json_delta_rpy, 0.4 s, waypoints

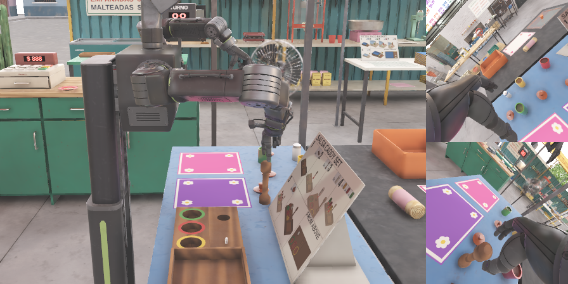R 412 5 169, 0 0 -100, -3 100 0, 52, tips 13 7 105, 20 71 105, 5 71 105, -8 34 56, -18 33 50. L 342 352 372, 0 0 -100, -100 0 0, 81, tips 13 11 103, 20 -89 104, 5 -89 105, -9 -34 56, -18 -32 50. Base. Camera 237 -1419 670, 0 95 -31, 100 0 0

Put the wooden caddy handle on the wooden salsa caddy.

{"right": {"position": {"x": -1.8, "y": 0.8, "z": -39.1}, "thumb": {"thumb_x": 0.1, "thumb_y": -0.2, "thumb_z": 0.0}, "index": {"index_x": 0.0, "index_y": 0.5, "index_z": 0.0}, "middle": {"middle_x": 0.0, "middle_y": -0.2, "middle_z": 0.0}, "ring": {"ring_x": -0.1, "ring_y": 0.5, "ring_z": -0.7}, "little": {"little_x": 0.4, "little_y": 0.7, "little_z": -0.4}}, "left": {"position": {"x": 0.2, "y": 0.0, "z": 0.0}, "rotation": {"roll": 0.1, "pitch": -0.1, "yaw": 0.0}, "thumb": {"thumb_x": -0.1, "thumb_y": -0.3, "thumb_z": 0.1}, "index": {"index_x": 0.1, "index_y": -0.1, "index_z": 0.0}, "middle": {"middle_x": -0.4, "middle_y": 0.0, "middle_z": 0.0}, "ring": {"ring_x": -0.1, "ring_y": -0.4, "ring_z": 0.0}, "little": {"little_x": 0.3, "little_y": 0.0, "little_z": 0.0}}}
